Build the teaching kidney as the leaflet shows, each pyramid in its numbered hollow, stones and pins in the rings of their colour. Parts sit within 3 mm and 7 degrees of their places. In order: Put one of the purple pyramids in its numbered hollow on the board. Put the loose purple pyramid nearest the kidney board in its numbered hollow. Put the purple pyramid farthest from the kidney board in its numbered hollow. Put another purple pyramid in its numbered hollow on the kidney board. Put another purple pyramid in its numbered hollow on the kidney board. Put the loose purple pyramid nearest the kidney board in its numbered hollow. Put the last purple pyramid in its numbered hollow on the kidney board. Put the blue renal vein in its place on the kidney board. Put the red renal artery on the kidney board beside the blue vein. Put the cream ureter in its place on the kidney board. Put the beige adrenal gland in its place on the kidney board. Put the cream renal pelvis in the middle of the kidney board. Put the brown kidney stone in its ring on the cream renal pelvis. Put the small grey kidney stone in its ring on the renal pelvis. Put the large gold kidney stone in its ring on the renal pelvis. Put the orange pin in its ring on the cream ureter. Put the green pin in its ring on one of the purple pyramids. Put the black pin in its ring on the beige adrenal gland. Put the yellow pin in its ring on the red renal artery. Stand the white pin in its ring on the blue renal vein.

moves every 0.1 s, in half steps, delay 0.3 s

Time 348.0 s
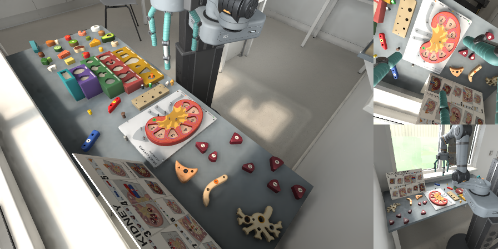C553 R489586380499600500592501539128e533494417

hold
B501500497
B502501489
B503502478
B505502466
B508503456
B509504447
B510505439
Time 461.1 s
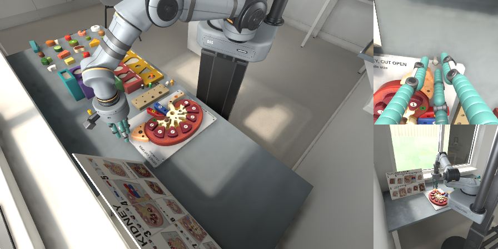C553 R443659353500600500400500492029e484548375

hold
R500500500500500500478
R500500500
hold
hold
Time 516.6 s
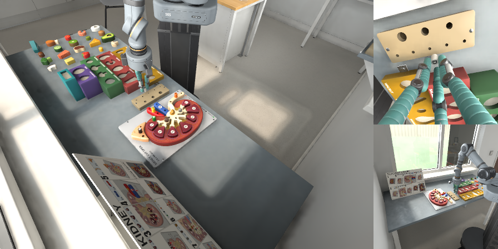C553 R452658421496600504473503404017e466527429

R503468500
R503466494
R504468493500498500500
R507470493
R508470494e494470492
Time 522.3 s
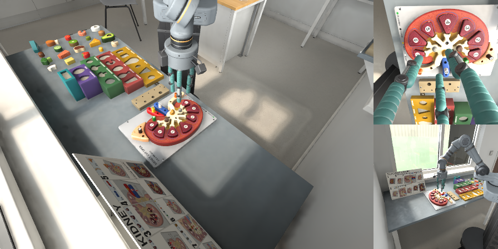C553 R498627381499600500493500400058e495510422

hold
hold
hold
hold
hold
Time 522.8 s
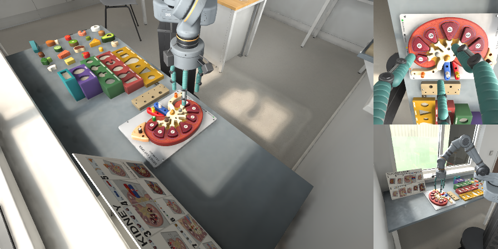C553 R501626379500600500494500400084e497510422

hold
hold
hold
hold
hold
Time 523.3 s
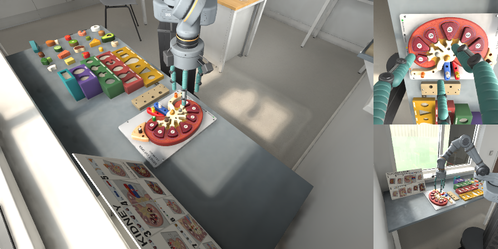C553 R501626379500600499494499400084e496510422

done
